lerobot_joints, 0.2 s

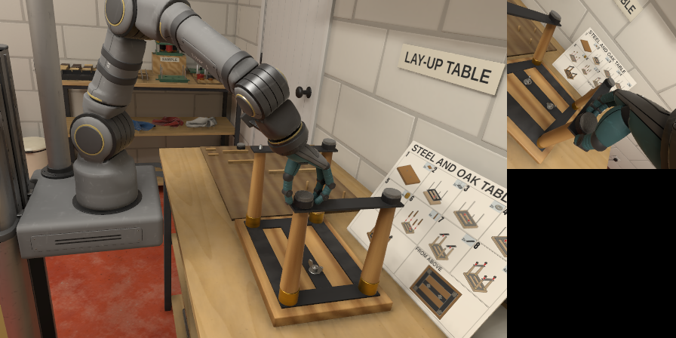R joints 28 14 -27 99 44 55 -77, 402 -290 260, -2 0 -100, 100 3 -2, 40, tips 12 13 104, 20 66 105, 6 66 105. Torso joints 583. Base. Camera 119 -835 571, 30 87 -40, 95 -29 9
{"j1.pos": 27.7, "j2.pos": 13.6, "j3.pos": -27.2, "j4.pos": 99.3, "j5.pos": 44.2, "j6.pos": 54.6, "j7.pos": -76.7, "grip.pos": 50, "thumb_x.pos": 12.4, "thumb_y.pos": 13.1, "thumb_z.pos": 104.5, "index_x.pos": 20.0, "index_y.pos": 65.9, "index_z.pos": 105.3, "middle_x.pos": 5.8, "middle_y.pos": 66.1, "middle_z.pos": 105.1, "t1.pos": 583.2, "forward.pos": 0.0, "left.pos": 0.0, "turn_left.pos": 0.0}

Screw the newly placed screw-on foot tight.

{"j1.pos": 37.3, "j2.pos": 27.1, "j3.pos": -22.3, "j4.pos": 81.0, "j5.pos": 47.2, "j6.pos": 81.1, "j7.pos": -105.5, "grip.pos": 38, "thumb_x.pos": 12.4, "thumb_y.pos": 17.9, "thumb_z.pos": 104.4, "index_x.pos": 20.0, "index_y.pos": 61.1, "index_z.pos": 105.3, "middle_x.pos": 5.8, "middle_y.pos": 61.4, "middle_z.pos": 105.1, "t1.pos": 583.2, "forward.pos": 0.0, "left.pos": -0.1, "turn_left.pos": 0.0}
